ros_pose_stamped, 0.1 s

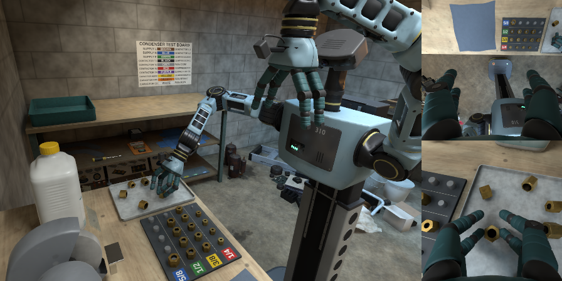R 548 -282 39, 62 15 -77, 24 -97 0, 24, tips 19 -20 131, 19 20 131, -19 21 131, -19 -21 131. L 443 157 452, 0 0 -100, 0 -100 0, 112, tips 19 66 131, 19 -66 131, -19 -66 131, -19 66 131. Base. Camera 819 489 581, -49 -78 -38, -86 52 5
right_pose: {position: {x: 0.5476, y: -0.2823, z: 0.0391}, orientation: {x: -0.933, y: -0.113, z: -0.339, w: 0.042}}
right_gripper: {position: 0.0241}
right_thumb: {thumb_x: 0.0186, thumb_y: -0.0202, thumb_z: 0.1309}
right_index: {index_x: 0.0186, index_y: 0.0201, index_z: 0.1314}
right_middle: {middle_x: -0.0186, middle_y: 0.0210, middle_z: 0.1311}
right_ring: {ring_x: -0.0186, ring_y: -0.0211, ring_z: 0.1310}
left_pose: {position: {x: 0.4430, y: 0.1571, z: 0.4521}, orientation: {x: -1.000, y: 0.000, z: 0.001, w: 0.000}}
left_gripper: {position: 0.1117}
left_thumb: {thumb_x: 0.0186, thumb_y: 0.0661, thumb_z: 0.1310}
left_index: {index_x: 0.0186, index_y: -0.0661, index_z: 0.1310}
left_middle: {middle_x: -0.0186, middle_y: -0.0661, middle_z: 0.1310}
left_ring: {ring_x: -0.0186, ring_y: 0.0661, ring_z: 0.1310}
base: {forward: 0.0000, left: 0.0000, turn_left: 0.000}

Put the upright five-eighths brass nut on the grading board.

right_pose: {position: {x: 0.5476, y: -0.2822, z: 0.0403}, orientation: {x: -0.933, y: -0.113, z: -0.339, w: 0.042}}
right_gripper: {position: 0.0067}
right_thumb: {thumb_x: 0.0186, thumb_y: -0.0110, thumb_z: 0.1279}
right_index: {index_x: 0.0186, index_y: 0.0043, index_z: 0.1254}
right_middle: {middle_x: -0.0186, middle_y: 0.0057, middle_z: 0.1261}
right_ring: {ring_x: -0.0186, ring_y: -0.0064, ring_z: 0.1260}
left_pose: {position: {x: 0.4429, y: 0.1572, z: 0.4521}, orientation: {x: -1.000, y: 0.000, z: 0.001, w: 0.000}}
base: {forward: -0.0001, left: 0.0000, turn_left: 0.000}
